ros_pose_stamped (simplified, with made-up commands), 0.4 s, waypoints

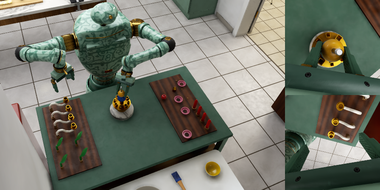R 443 -336 302, 0 -1 -100, 50 -86 1, 110. L 526 -27 178, 34 -37 -87, -74 -67 0, 44. Base. Camera 1548 -370 1509, -57 27 -78, 38 92 4
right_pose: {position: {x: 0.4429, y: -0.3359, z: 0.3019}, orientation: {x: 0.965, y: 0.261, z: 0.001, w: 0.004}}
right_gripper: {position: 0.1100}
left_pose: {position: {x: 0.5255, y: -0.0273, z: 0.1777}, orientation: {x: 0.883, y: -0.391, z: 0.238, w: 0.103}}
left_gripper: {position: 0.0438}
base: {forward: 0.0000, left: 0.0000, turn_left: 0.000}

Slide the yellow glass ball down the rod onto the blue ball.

right_pose: {position: {x: 0.4428, y: -0.3358, z: 0.3019}, orientation: {x: 0.965, y: 0.261, z: 0.001, w: 0.004}}
left_pose: {position: {x: 0.5248, y: -0.0269, z: 0.1771}, orientation: {x: 0.884, y: -0.387, z: 0.239, w: 0.103}}
left_gripper: {position: 0.0598}
base: {forward: 0.0001, left: -0.0002, turn_left: 0.000}
